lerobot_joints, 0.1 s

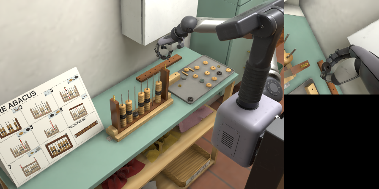R joints 123 57 66 102 -87 -56 25, 545 -161 231, 0 0 -100, 93 36 0, 22, tips 12 21 104, 20 56 105, 5 56 105, -8 35 50. Torso joints 722. Base. Camera -266 753 1086, 54 -52 -66, -69 -72 0
{"j1.pos": 122.5, "j2.pos": 57.1, "j3.pos": 66.0, "j4.pos": 102.4, "j5.pos": -87.1, "j6.pos": -56.1, "j7.pos": 24.9, "grip.pos": 27, "thumb_x.pos": 12.3, "thumb_y.pos": 21.4, "thumb_z.pos": 104.1, "index_x.pos": 19.7, "index_y.pos": 56.0, "index_z.pos": 105.1, "middle_x.pos": 5.3, "middle_y.pos": 56.2, "middle_z.pos": 105.1, "ring_x.pos": -8.1, "ring_y.pos": 34.8, "ring_z.pos": 50.1, "t1.pos": 721.5, "forward.pos": 0.0, "left.pos": 0.0, "turn_left.pos": 0.0}

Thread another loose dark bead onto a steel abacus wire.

{"j1.pos": 125.6, "j2.pos": 49.2, "j3.pos": 65.3, "j4.pos": 105.3, "j5.pos": -91.5, "j6.pos": -58.3, "j7.pos": 42.3, "grip.pos": 9, "thumb_x.pos": 12.6, "thumb_y.pos": 25.5, "thumb_z.pos": 103.3, "index_x.pos": 19.3, "index_y.pos": 53.4, "index_z.pos": 104.4, "middle_x.pos": 5.3, "middle_y.pos": 55.7, "middle_z.pos": 104.1, "ring_x.pos": -8.0, "ring_y.pos": 34.8, "ring_z.pos": 50.0, "t1.pos": 721.5, "forward.pos": 0.0, "left.pos": 0.0, "turn_left.pos": 0.0}
